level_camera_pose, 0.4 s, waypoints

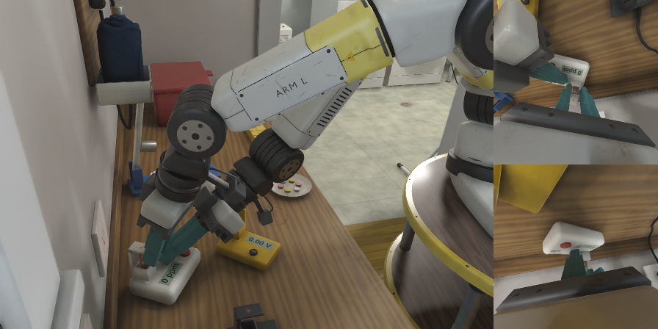R -130 510 543, -73 60 -33, 41 0 -91, 0. L -137 465 505, -32 94 11, -32 0 -95, 21. Camera 1410, 1 51 86, 100 -2 0
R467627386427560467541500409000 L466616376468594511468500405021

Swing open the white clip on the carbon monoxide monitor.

R469633387430564469541500409000 L465612377468594511468500405020
